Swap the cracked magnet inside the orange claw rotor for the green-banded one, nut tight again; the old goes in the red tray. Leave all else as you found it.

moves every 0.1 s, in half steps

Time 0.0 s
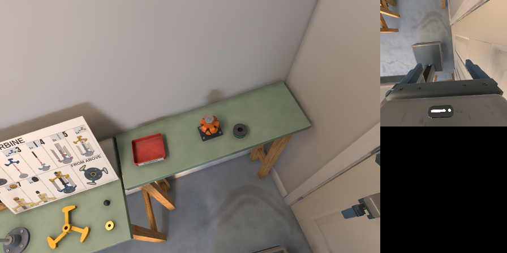C562 R600681275499600499597501525110e591577200

hold
B505500502
B518500505
B534500511
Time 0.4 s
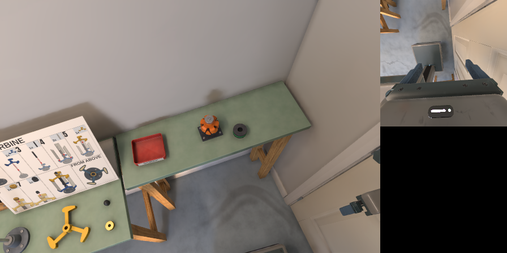C562 R598681279499600500597501525110e591577203

B548501515
B554501518
B552501516
B543501512
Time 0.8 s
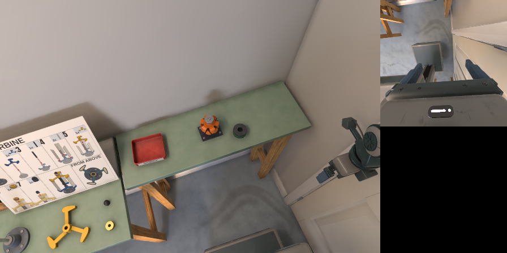C562 R588681302499600499595501530110e584577224

B528500508
B512500503
hold
hold
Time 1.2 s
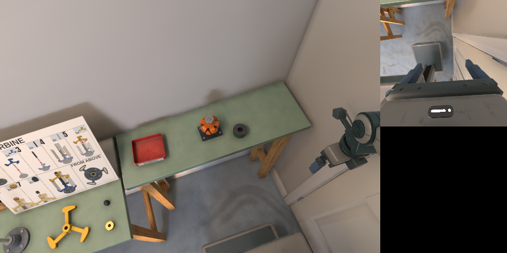C562 R585681307499600499595501531110e582577232

hold
hold
hold
hold
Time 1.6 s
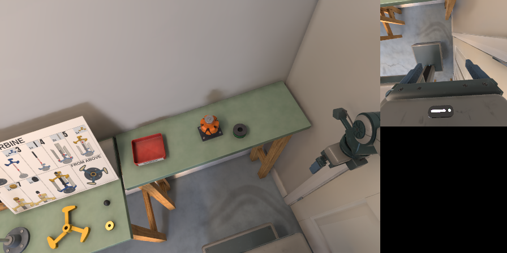C562 R585681307499600499595501531110e582577232

R499498502
R500492504501504498500
R498482511504510498500e489494496
R497472517507518495500e481490493
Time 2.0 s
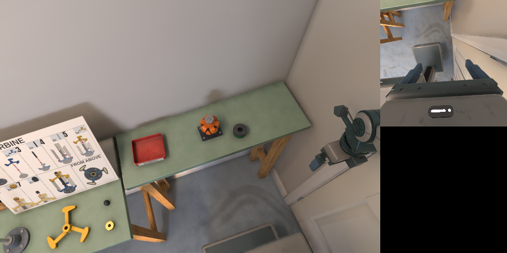C562 R585679308501600501596499526110e581577231

R496462523510524494500e473488491
R493452528511530493500e464484491
R487442534514536492500e457482491
R481434537516542493500e447480492
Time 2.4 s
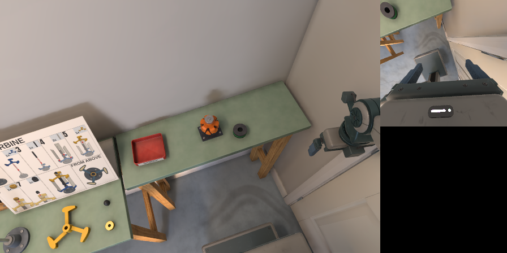C562 R584670314506600508600493507110e573573230

R473430542518546492500e440480495
R465428544520550493500e434482498
R456430548522554494500e428482504
R445436551523556497500e422484510
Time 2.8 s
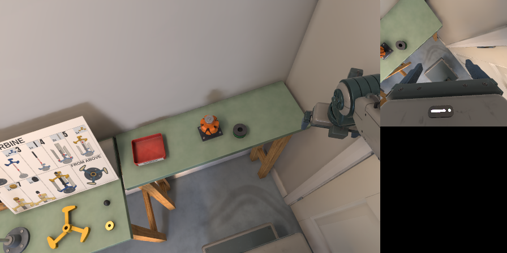C562 R576653324518597518593490466110e560570229

R434442554523556500500e420488518
R425454558524558502500e418492526
R416468557522558506500
R407484560520558509500
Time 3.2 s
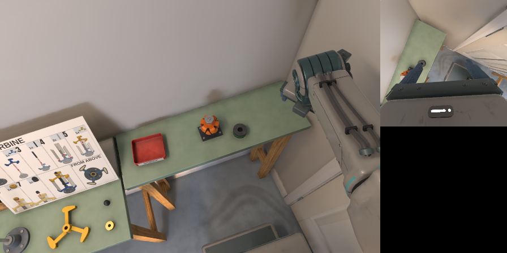C562 R560645336525594525571499430110e543568235

R401502558519558511500e424508551
R398520556518558513500e435514557
R400538553513558517500e445518563
R398552552511556520500e446522568
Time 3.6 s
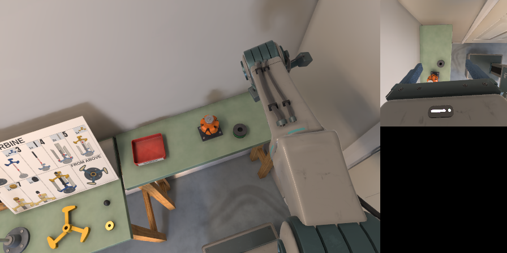C562 R542648346527593525541512410110e528570247

R401564547509556521500e454526571
R405572540506556522500e463530571
R412578532502556524500e472532572
R418580526499554525500e480532570
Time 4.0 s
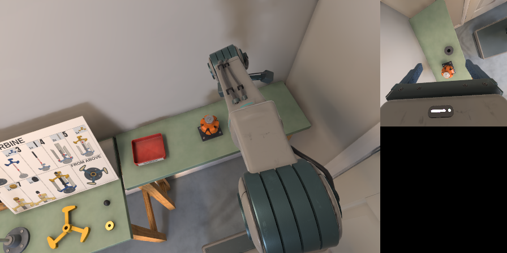C562 R520664356520596517495519402110e520576262

R423580520496552523500e487534566
R429576514494550522500e493534563
R436570511493546519500e499532557
R442560508493542519500e503528550
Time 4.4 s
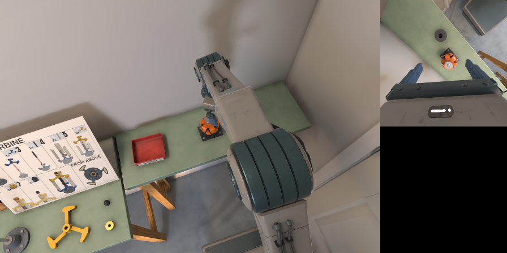C562 R506680359511599508460511409110e518584275

R451552504493538517500e507526543
R460542502494532515500e508524535
R467534501493526512500e507520527
R475524499494520510500e506514522
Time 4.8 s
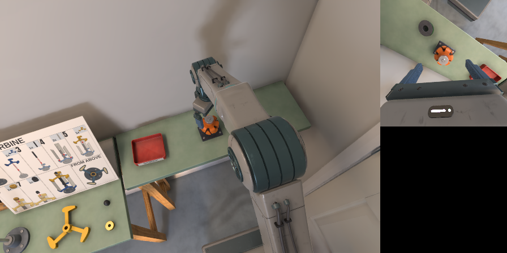C562 R499687359503600502442503419110e519589283

R482516499496514507500e505508515
R493508500
R497502501
R500500500500500500500
hold
R500500500
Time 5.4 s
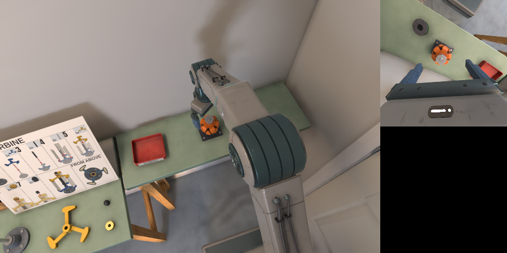C562 R496690359500600500436500423110e520590285

R501504503500500500460
R501518510500500500460
R503534515501500503460
R502546513499500502486
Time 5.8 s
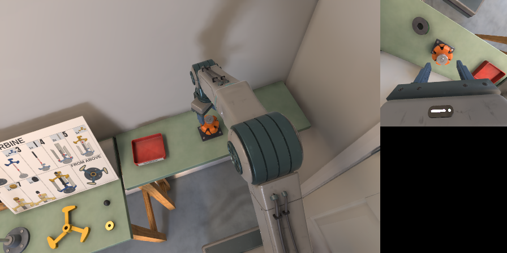C562 R496693361500600500436500423064e519592288

R501546505500500500500
R500538500
R500526500
R500514500
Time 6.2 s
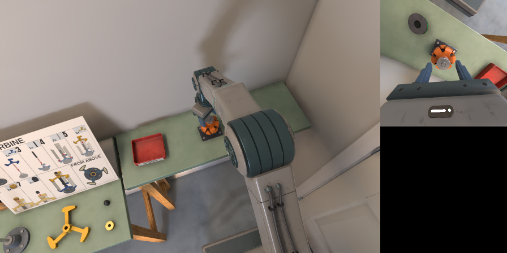C562 R497701362500600500436500423060e518595291

R500506500
hold
hold
R500500500500500500460
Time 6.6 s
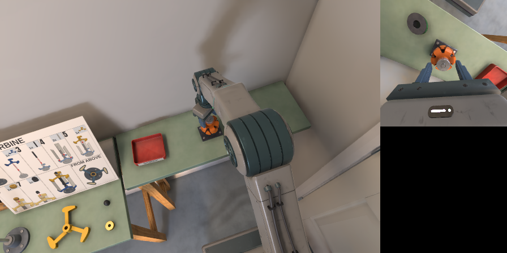C562 R497702362500600500436500423060e518595291

R500500500500500500460
R500500500500500500460
R500500500500500500490
R500500500500500500490
R500500500500500500490
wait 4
R500500500500466500500
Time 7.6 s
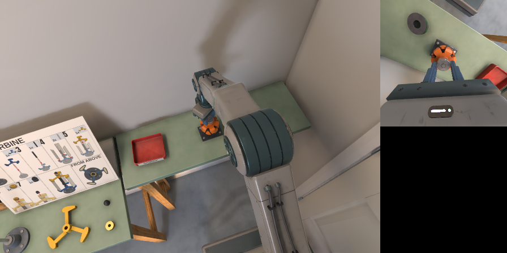C562 R497702362500600500436500423034e518596291

R500498500500428500500
R500498500502400501500
R500498500502390501500e540500511
R502498501502384501500
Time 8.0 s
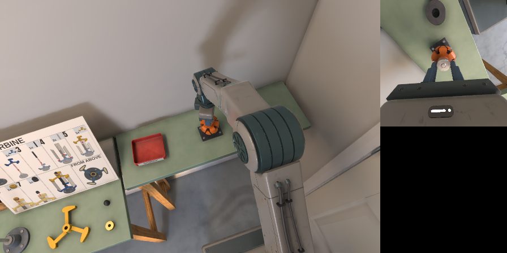C562 R497702361500600500493500400034e524596293

R502498501502384501500
R502496501502384501500
R502496501502384501500
R501496503502382501500
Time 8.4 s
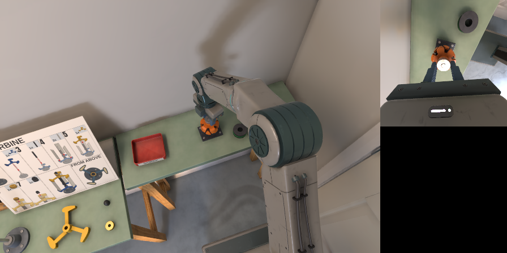C562 R497702361500600499569499428034e530597295

R501496503503382502500e540508511
R501496503503384502500
R500496504503384502500
R500494504503384502500e540512511
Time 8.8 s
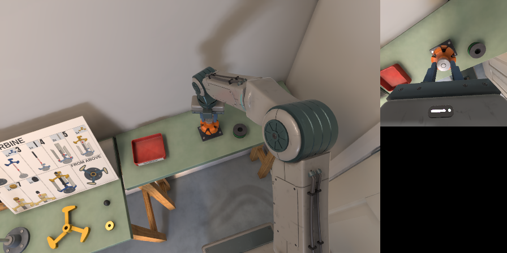C562 R497702361501600499600500502034e537599297

R500494504503384502500
R500494504503384502500
R500494504503382502500
R498494503502382501500e539518513
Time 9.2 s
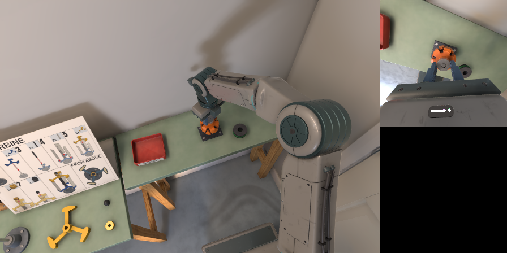C562 R497702361500600500566500575034e545602300

R498494503502384501500
R498494503502384501500
R498492503502384501500
R498492503503382502500e536526514
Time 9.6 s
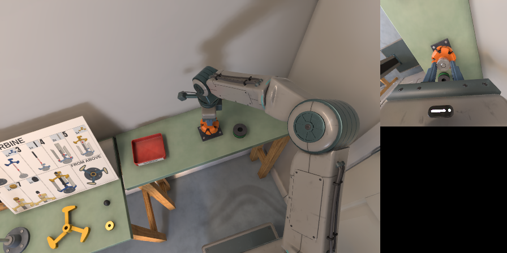C562 R497702361500600499489501599034e552606303

R499492502503382502500e536528514
R499492502503384502500e532526512
R499492502504386500500e529524510
R499492502503394502500
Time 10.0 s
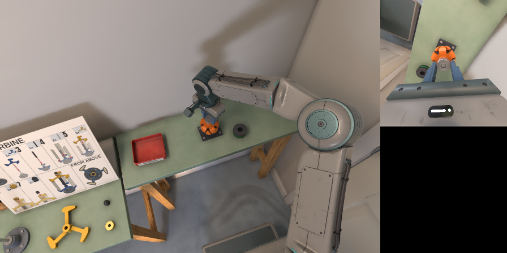C562 R497702361500600499420501560034e558612306

R500492500502410501500
R500492500502444501500
hold
hold
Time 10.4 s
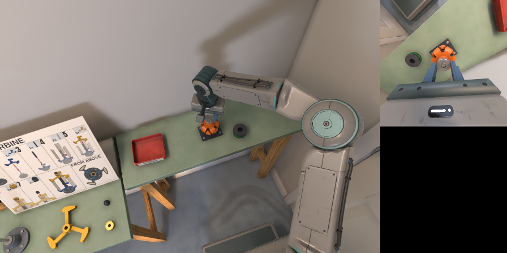C562 R497702361500600500402500520034e560615307

hold
R501498498500500500500
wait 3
R500500500
hold
hold
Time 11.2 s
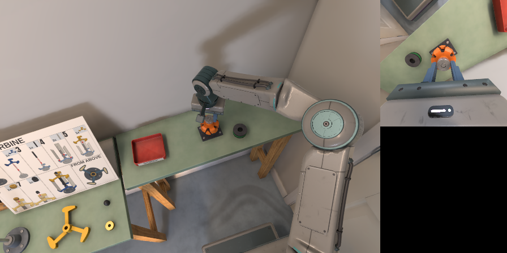C562 R497702361500600500402500520034e560615307

hold
R502496501500502500510
R502492501502510501500
R501494498501536503500
R499500497499564502500
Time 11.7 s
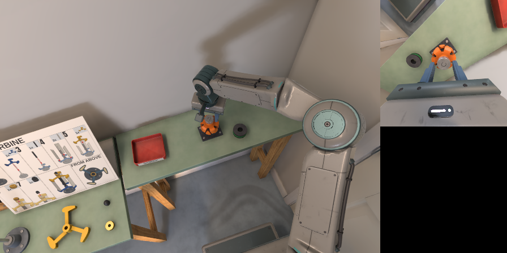C562 R497701361500600500405499530044e560614306

R500502500497590501500
R500500500498606499500e476476490
R500500500500614500500
R498502499499616502500
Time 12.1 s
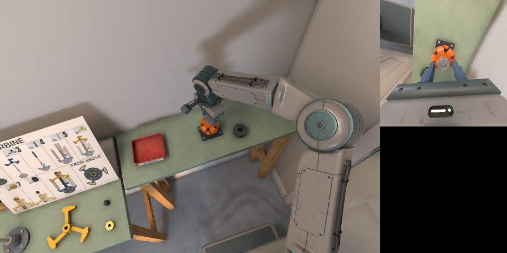C562 R497702361500600500447500585044e555609304

R498502499499616502500
R499502497497616501500
R498500499497616501500e469480489
R500502500497616501500
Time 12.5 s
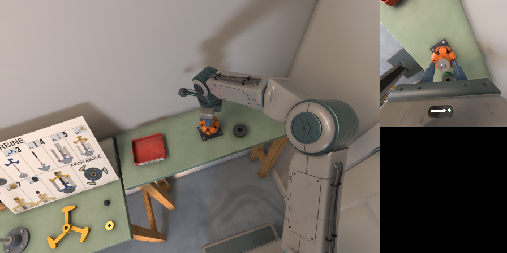C562 R497702361500600500527500596044e549604302

R500502500498616499500
R501502498498616499500
R498500499500616500500e469484486
R500502500499616502500
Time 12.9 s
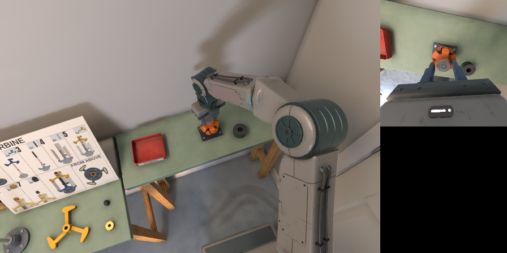C562 R497702361500600500589500545044e541600299

R500502500499616502500
R500502500497616501500
R499500497498616499500
R500502500498616499500
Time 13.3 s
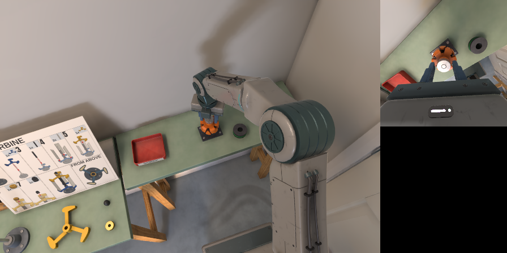C562 R497703361500600500594500465044e534597296

R500502500500616500500e469492489
R500502500500616500500
R501502498499616502500
R498502499499616502500
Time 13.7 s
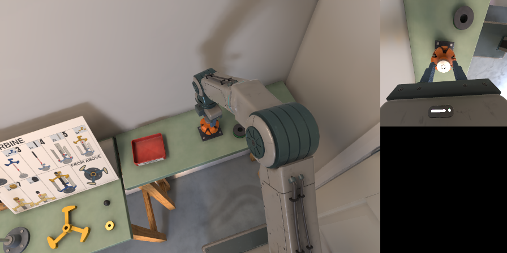C562 R497703361500600500538500407044e527596294

R500502500498616499500
R501500498498612499500e469498489
R501500498500602500500
R501500498500586500500
